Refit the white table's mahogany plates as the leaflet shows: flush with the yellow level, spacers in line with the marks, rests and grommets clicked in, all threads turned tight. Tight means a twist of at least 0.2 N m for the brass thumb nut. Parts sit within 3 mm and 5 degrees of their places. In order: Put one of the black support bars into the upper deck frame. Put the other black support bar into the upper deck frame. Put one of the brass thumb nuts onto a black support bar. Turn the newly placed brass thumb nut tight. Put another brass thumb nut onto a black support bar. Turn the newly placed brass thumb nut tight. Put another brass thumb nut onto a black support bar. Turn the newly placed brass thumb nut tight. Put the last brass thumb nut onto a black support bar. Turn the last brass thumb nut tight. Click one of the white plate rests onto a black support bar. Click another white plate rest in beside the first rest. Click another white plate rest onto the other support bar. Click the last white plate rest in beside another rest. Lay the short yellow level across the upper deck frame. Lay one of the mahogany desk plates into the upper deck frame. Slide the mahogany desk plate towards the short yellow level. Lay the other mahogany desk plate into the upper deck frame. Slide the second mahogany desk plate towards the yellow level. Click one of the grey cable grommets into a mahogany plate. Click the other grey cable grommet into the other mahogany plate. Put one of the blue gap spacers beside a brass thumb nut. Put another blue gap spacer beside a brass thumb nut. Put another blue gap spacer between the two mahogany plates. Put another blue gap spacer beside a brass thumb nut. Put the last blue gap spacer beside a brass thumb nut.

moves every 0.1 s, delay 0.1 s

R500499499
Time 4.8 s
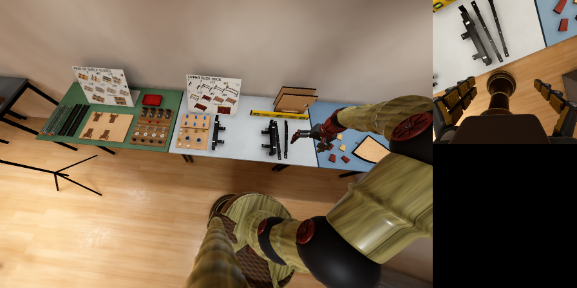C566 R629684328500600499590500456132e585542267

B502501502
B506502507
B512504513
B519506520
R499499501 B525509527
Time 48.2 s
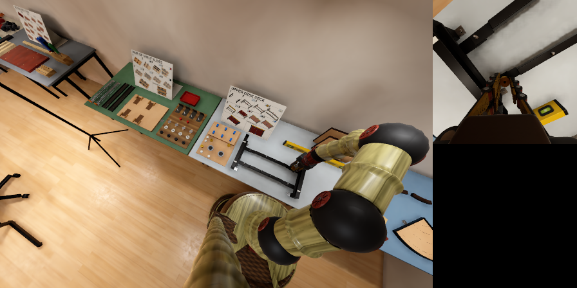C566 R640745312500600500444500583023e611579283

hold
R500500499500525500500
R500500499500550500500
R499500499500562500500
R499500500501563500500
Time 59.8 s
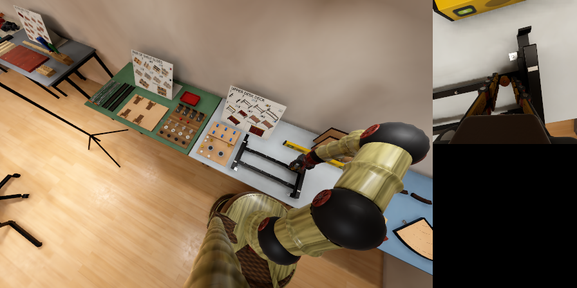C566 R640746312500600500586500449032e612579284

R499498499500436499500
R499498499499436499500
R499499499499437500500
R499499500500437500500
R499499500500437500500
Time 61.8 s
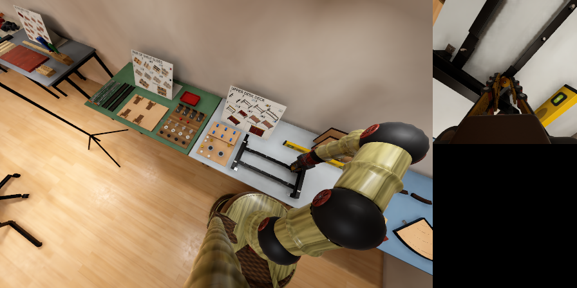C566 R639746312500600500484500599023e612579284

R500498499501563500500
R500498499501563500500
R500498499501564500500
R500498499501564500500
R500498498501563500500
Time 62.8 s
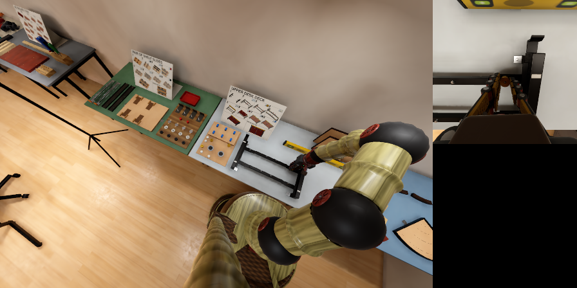C566 R640746312500600500587500450023e612579283

R499498498501564501500
R499498498501564501500
R499498498500563501500
R499498498500563500500
R499498499501564500500
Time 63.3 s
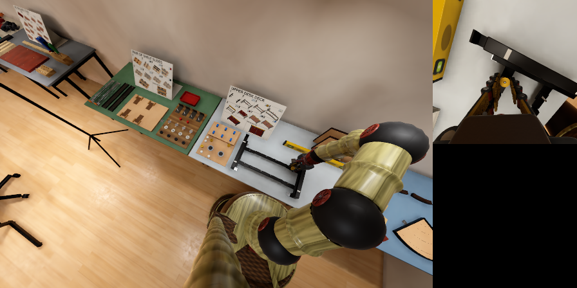C566 R639746312500600500494500400023e612579284

R499497499501564500500
R499497499501563500500
R499497499501563500500
R499497499501563500500
R499497499501564500510
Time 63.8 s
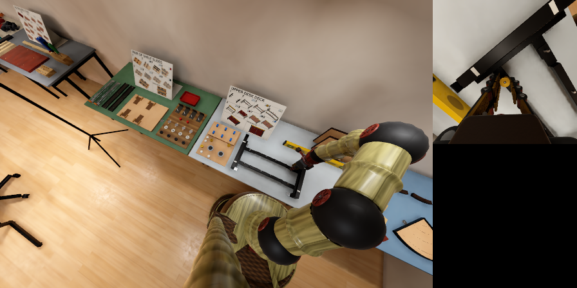C566 R639746312500600500407500463023e612579284

R499497499501564500509
R499497499501559500500
R499497499500538500500
R500497499500516500500
hold
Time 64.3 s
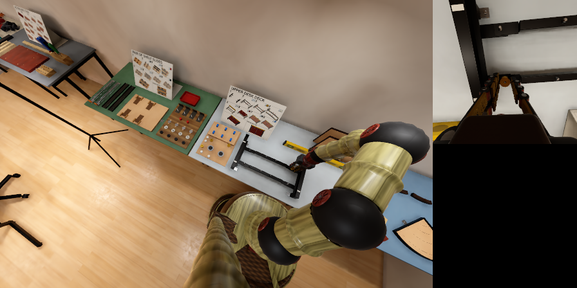C566 R639745312500600500413500549032e612579284

hold
hold
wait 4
R498498499
hold
hold
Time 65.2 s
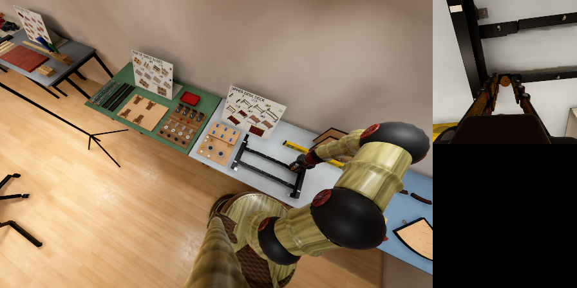C566 R639745312500600500413500550032e612579284

hold
R499499499500475500500
R499499499500450500500
R500498499500438500500
R500498499500437500500
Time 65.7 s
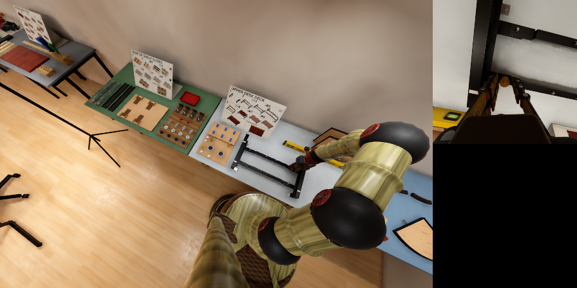C566 R639746312500600500400500508032e612579284

R499498499500436500500
R499499499500436499500
R499499499500437499500
R499498499500437500500
R499498499500437500500
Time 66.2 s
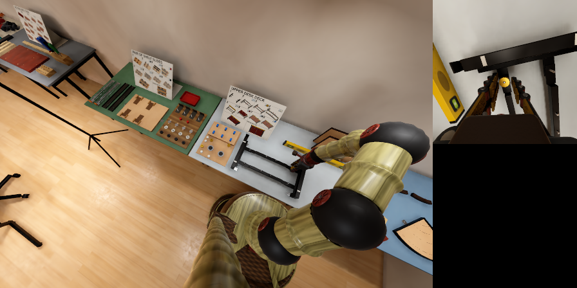C566 R639746312500600500449500414032e612579284

R500498499500437500500
R499499499499436499500
R499498500500436499500
R499498500500437500500
R500498499500437500500
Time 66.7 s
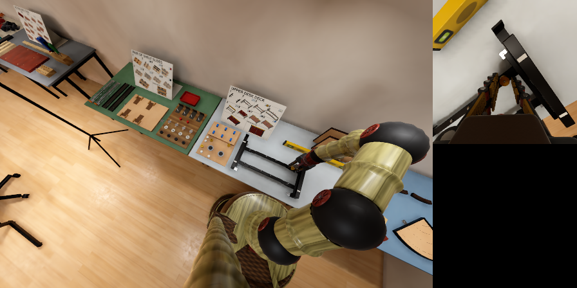C566 R639745312500600500556500417032e612579284

R500499499500437499500
R499499499500437499500
R499498500499436499500
R499498499499436500500
R499498500500437500500
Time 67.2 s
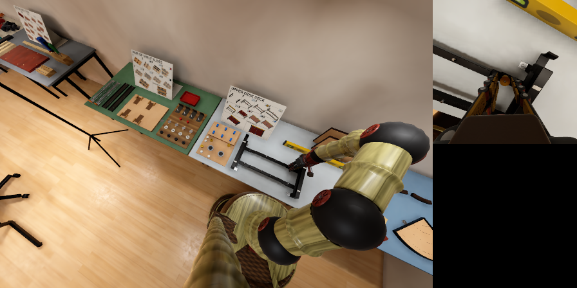C566 R639745312500600500599500514032e612579284

R499499499500437500500
R499499499500437499500
R499499499500437499500
R499498499500437500500
R499498499500436500468
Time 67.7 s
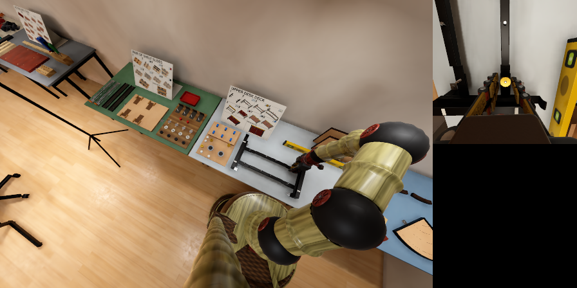C566 R639746312500600500531500595032e612579284

R500498500500436500500
R500498500500441499500
R499498499500462499500
R498499499500484500500
R499499499
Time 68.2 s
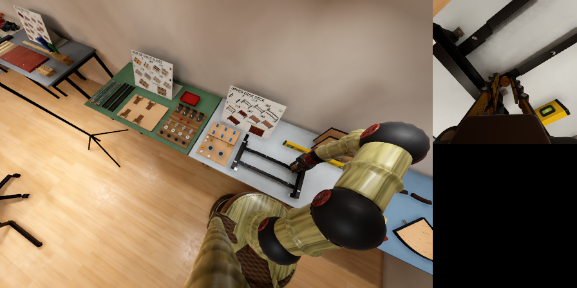C566 R639745312500600500444500583026e612579284

hold
hold
hold
R500499499500525500500
R500499499500550500500
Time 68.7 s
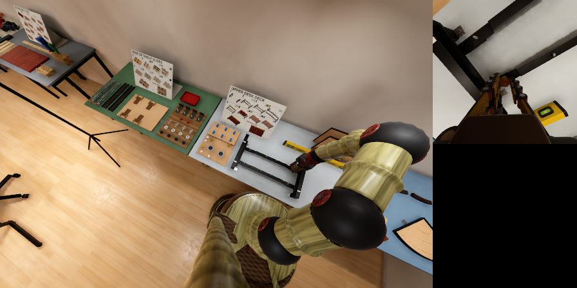C566 R639745312500600500445500584024e612579284

R499499498500563500500
R499499498500564500500
R499498498500564500500
R499498498501564500500
R499498498501564500500
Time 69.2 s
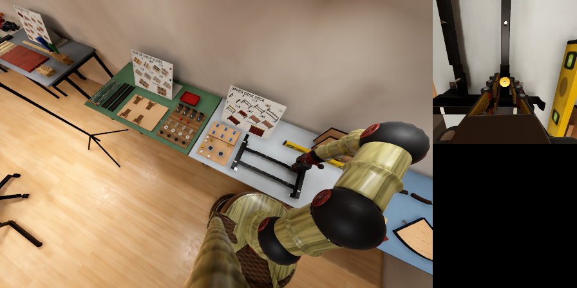C566 R639745312500600500549500587023e612579284

R499498498501564500500
R499498498500564501500
R499498498500564501500
R499498498501564501500
R499498498500564500500
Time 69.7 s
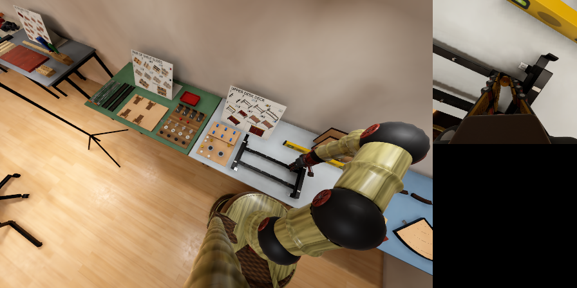C566 R639745312500600500600500494023e612579283

R499498498500564501500
R499498498500564501500
R499498498501564500500
R499498498501564500500
R499498498501564501500
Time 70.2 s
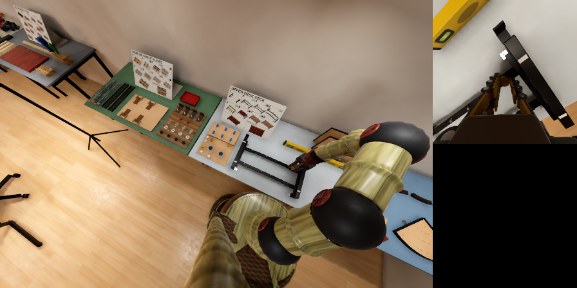C566 R639746312501600500538500407023e612579283

R499498498501564501500
R499498498501564501500
R499498498500564500500
R499498498500564500500
R499498498501564500500
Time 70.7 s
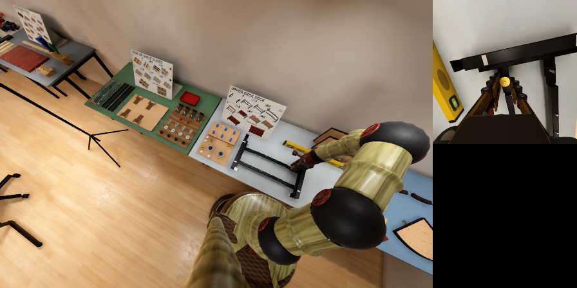C566 R639746312500600500433500426023e612579284

R499498498501564500500
R499498498501564500510
R499498498500564500509
R499498498500560500500
R499498498500539500500
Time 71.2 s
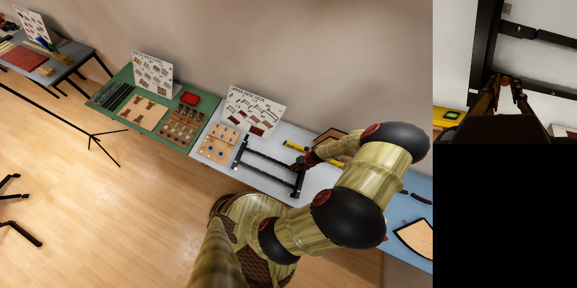C566 R639746312500600500404500528025e612579284

R499498498500516500500
hold
hold
hold
hold
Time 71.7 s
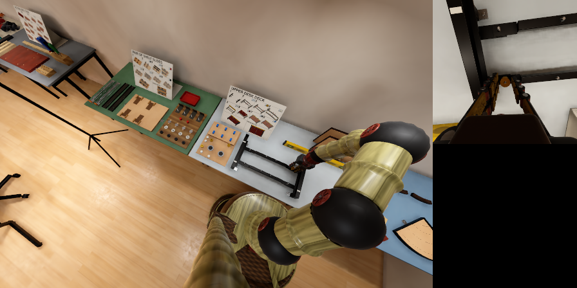C566 R639745312500600500414500550032e612579284

hold
R499498500500475500500
R499498500500451500500
R499499499500438500500
R499499499500437500500
R499499499500437500500
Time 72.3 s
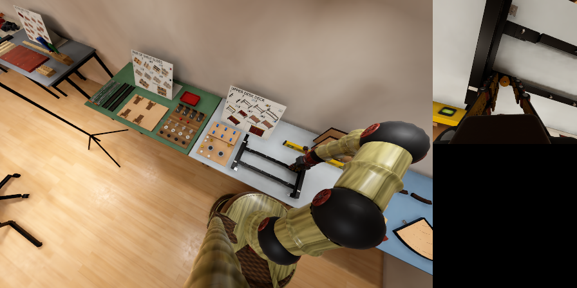C566 R639745312500600500400500498032e612579284

R500498499500438500500
R500498499500438500500
R499498499500437500500
R499498499500437499500
R499499499500437499500
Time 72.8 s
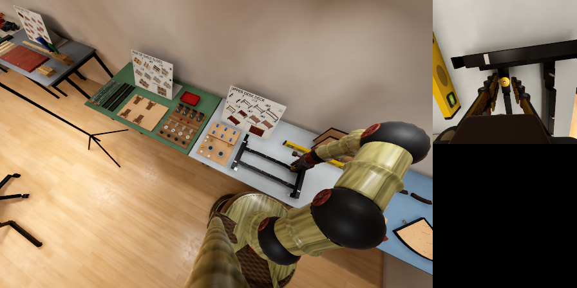C566 R639745312500600500458500409032e612579284

R499499500500437500500
R499498500500438500500
R500498499500438500500
R500498499500437499500
R499499499500437499500
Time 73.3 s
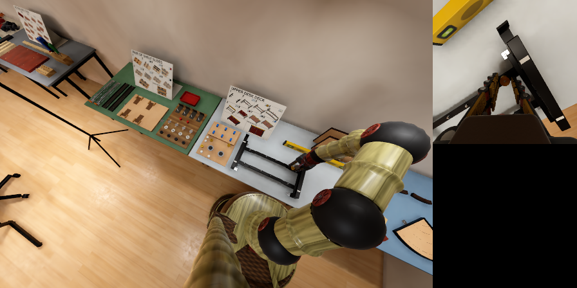C566 R639745312500600500562500422032e612578284

R499498499500437499500
R499499499499437500500
R500498500499437499500
R499499500500438499500
R499498499500438500500
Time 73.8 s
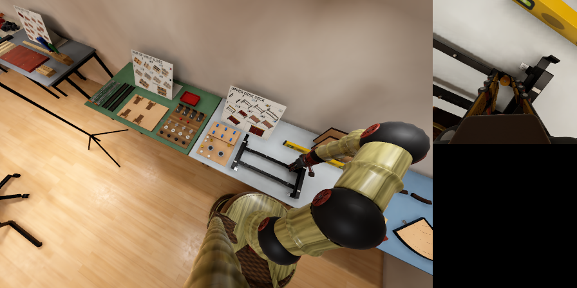C566 R639746312500600500598500521032e612579284

R499498499500437500500
R500498499500437500468
R499499499500438499500
R499499499500442499500
R499498499500462500500
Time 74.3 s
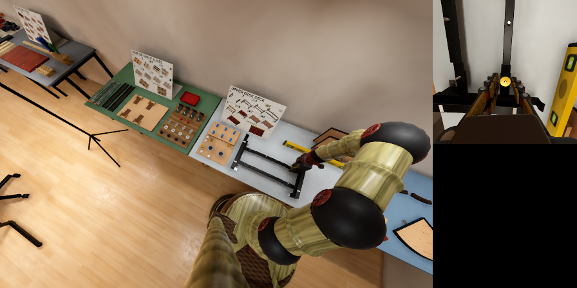C566 R639745312500600500535500594032e612579284

R499498500500484500500
hold
hold
hold
hold
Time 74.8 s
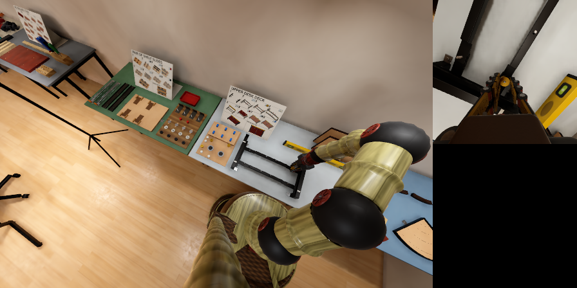C566 R639745312500600500490500600024e612578284

R499498497500525500500
R499498497500549500500
R499498498500561501500
R498498498500562501500
R498498498500563501500
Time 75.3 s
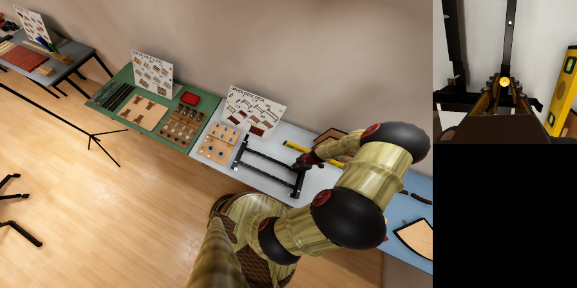C566 R639745312501600500532500595023e612578283

R498498498500563501500
R498498498500563501500
R498498498500563501500
R498498498500563501500
R498498498501562501500
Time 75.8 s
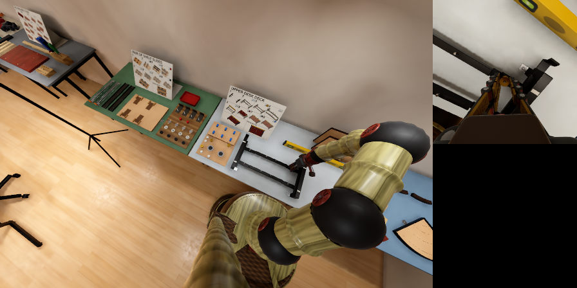C566 R639746312500600500600500505023e612578284

R498498498501562501500
R498498498501563501500
R498498499500563501500
R499498499500563501500
R499498499501563501500
